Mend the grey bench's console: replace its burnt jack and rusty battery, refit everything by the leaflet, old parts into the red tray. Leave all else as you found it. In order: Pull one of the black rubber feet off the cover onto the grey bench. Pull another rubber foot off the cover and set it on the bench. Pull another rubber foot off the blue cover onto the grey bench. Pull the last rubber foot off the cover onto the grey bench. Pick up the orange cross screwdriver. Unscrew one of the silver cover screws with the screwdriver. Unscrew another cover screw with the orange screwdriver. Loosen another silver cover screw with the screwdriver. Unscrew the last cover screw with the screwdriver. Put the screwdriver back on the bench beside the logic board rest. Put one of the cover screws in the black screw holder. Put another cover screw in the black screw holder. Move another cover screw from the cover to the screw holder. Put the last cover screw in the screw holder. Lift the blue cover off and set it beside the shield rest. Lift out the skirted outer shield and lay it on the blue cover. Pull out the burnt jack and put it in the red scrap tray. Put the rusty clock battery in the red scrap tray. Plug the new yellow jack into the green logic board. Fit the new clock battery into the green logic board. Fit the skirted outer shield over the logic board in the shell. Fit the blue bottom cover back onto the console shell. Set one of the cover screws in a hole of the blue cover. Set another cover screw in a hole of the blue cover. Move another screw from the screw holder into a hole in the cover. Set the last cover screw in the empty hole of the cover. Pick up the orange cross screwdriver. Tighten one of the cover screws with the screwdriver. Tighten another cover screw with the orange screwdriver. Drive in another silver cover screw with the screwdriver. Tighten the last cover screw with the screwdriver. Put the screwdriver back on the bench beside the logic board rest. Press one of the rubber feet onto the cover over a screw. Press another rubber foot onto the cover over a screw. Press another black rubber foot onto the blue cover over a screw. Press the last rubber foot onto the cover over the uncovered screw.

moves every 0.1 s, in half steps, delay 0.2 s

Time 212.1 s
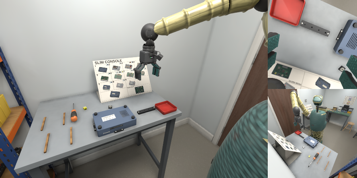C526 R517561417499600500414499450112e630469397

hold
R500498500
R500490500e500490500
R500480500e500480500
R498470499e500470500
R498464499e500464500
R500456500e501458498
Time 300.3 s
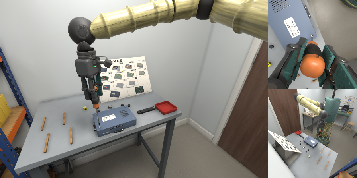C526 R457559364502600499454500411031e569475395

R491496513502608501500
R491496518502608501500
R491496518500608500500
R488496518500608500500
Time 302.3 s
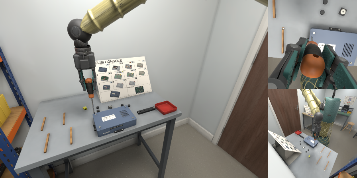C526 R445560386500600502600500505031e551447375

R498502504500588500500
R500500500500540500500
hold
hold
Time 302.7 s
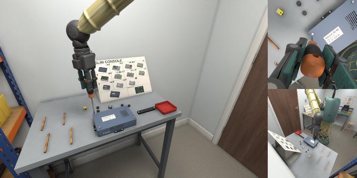C526 R444560387502600502584500446031e546442368

hold
R501504503
R505510507502504501500
R503518506502526501500
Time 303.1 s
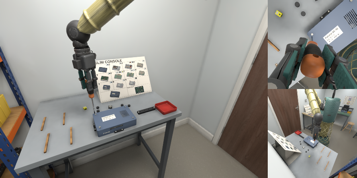C526 R445561387502600502584499446031e545442368

R501518503500536500500
R498512499501484498500e495508504
R502510496500418500500e519522528
R504510500498388499500
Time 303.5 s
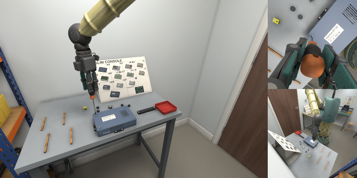C526 R445563388502600503580500440031e544443368

R505510503496384500500
R504510502496386498500
R503510499498384499500
R502510501498386499500
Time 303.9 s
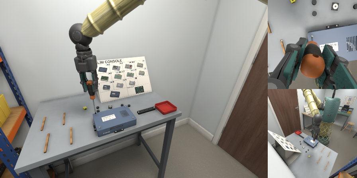C526 R446563388500600504598500519031e551450377

R503508504496388498500
R503508504496392498500
R504508502498392499500e528554537
R502508501498394499500e523550533
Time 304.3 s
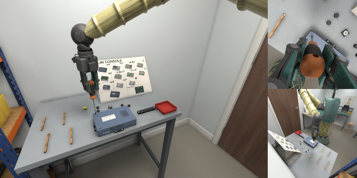C526 R446563389498600502553499585031e557459385

R501508503498394499500
R500508504499394497500
R499508502499394497500
R499508502498394499500
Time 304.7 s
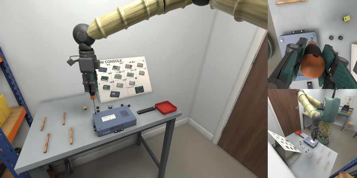C526 R446563389497600500478499598031e561467390

R499508502500396500500
R498508504500396500500
R496508503500394500500
R497508501500394500500
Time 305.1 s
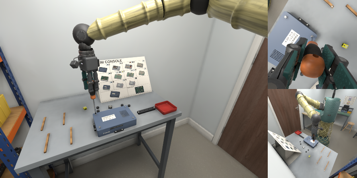C526 R446563389498600498416500555031e562474393

R497508501500394500500
R497508501500394500500
R496508500499396502500
R496508498499396502500
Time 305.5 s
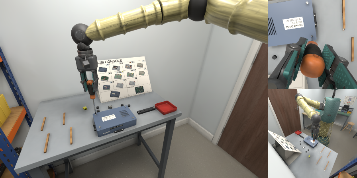C526 R445563390501600497401500490031e562478394

R496508498499394502500
R496508498499394502500
R497508496498394504500e508534511
R499508497498408504500e510534512
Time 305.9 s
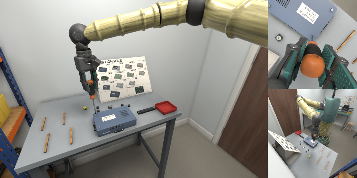C526 R445563389503600499443501418031e560483395

R498508499498446504500
R498508499
R498508499499496502500
hold
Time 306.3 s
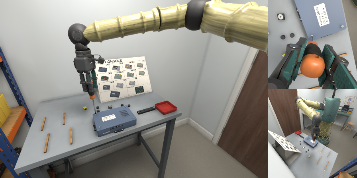C526 R445563389503600500482500402031e561486396

hold
R501498498498520504500
R501490498500546504500
R500488500501574503500
